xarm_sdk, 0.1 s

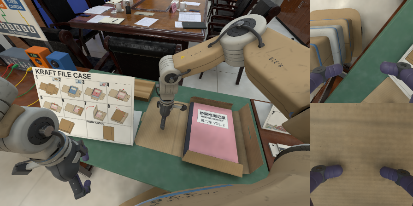R 411 -221 7, 0 -1 -100, -78 62 0, 52, tips 0 -35 133, 0 34 133. L 258 104 159, 0 -2 -100, 100 -1 0, 52, tips 0 34 133, 0 -34 133. Base. Head -23 49. Camera 94 -32 562, 61 -26 -75, -39 -92 0
right.set_servo_cartesian([410.6, -220.8, 7.0, 180.0, -0.4, -128.5])
right.set_gripper_position(350)
right.move_thumb(0.0, -34.6, 132.8)
right.move_index(0.0, 34.0, 133.4)
left.set_servo_cartesian([258.4, 104.1, 159.1, -179.7, 1.2, 89.5])
left.set_gripper_position(349)
left.move_thumb(0.0, 34.3, 132.8)
left.move_index(0.0, -34.0, 133.1)
base.move(0.0, 0.0, 0.0)
head.move(-23.0, 48.6)

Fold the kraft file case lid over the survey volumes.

right.set_servo_cartesian([410.7, -221.0, 1.6, 180.2, -0.2, -128.6])
right.set_gripper_position(355)
right.move_thumb(0.0, -34.6, 132.4)
right.move_index(0.0, 34.9, 133.2)
left.set_servo_cartesian([258.5, 104.4, 159.0, -179.7, 1.1, 89.5])
left.set_gripper_position(351)
left.move_thumb(0.0, 34.6, 133.1)
left.move_index(0.0, -34.3, 133.2)
